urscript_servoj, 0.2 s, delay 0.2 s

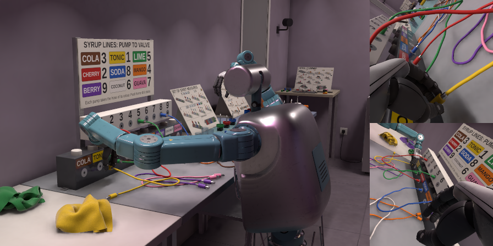R joints 109 76 -36 94 122 -103 -16, 426 -373 287, 8 18 -98, 58 79 19, 25, tips 15 27 125, 24 66 125, 6 67 126. L joints 103 47 -74 66 119 -79 -71, 637 267 61, 16 -8 -98, -6 99 -9, 9, tips 15 -34 124, 25 -58 125, 8 -59 125. Torso joints 151. Base. Camera -344 1550 520, 45 -88 -18, -89 -45 0
servoj([1.9004, 1.3195, -0.6206, 1.6320, 2.1305, -1.7920, -0.2792]) # right
rq_move(189) # right
set_thumb([0.015, 0.027, 0.125]) # right
set_index([0.024, 0.066, 0.125]) # right
set_middle([0.006, 0.067, 0.126]) # right
servoj([1.8049, 0.8264, -1.2887, 1.1570, 2.0718, -1.3715, -1.2469]) # left
rq_move(230) # left
set_thumb([0.015, -0.034, 0.124]) # left
set_index([0.025, -0.058, 0.125]) # left
set_middle([0.008, -0.059, 0.125]) # left
set_torso([0.151])
set_base([0.000, 0.000, 0.0000])

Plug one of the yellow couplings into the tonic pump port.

servoj([1.8986, 1.3199, -0.6213, 1.6334, 2.1301, -1.7899, -0.2799]) # right
rq_move(190) # right
set_middle([0.006, 0.066, 0.126]) # right
servoj([1.8391, 0.8528, -1.3085, 1.2334, 2.0935, -1.3763, -1.2328]) # left
rq_move(255) # left
set_thumb([0.018, -0.064, 0.111]) # left
set_index([0.021, -0.043, 0.119]) # left
set_middle([0.005, -0.043, 0.117]) # left
set_base([0.000, 0.000, 0.0002])
